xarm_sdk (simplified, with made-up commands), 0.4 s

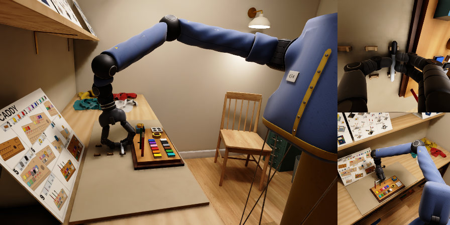R 813 -149 826, -30 -1 -95, -94 -14 30, 5, tips 0 -15 158, 15 12 160, -15 12 160. Base. Camera 740 645 1237, -15 -94 -30, -99 13 8
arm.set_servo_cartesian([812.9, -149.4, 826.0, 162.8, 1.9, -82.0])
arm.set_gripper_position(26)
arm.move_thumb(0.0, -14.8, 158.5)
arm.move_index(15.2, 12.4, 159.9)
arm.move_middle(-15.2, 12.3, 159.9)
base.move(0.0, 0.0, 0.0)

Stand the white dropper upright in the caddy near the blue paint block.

arm.set_servo_cartesian([812.9, -149.2, 842.2, 162.8, 2.0, -82.5])
arm.set_gripper_position(0)
arm.move_thumb(0.0, -11.8, 157.1)
arm.move_index(15.2, 9.5, 158.7)
arm.move_middle(-15.2, 10.0, 159.1)
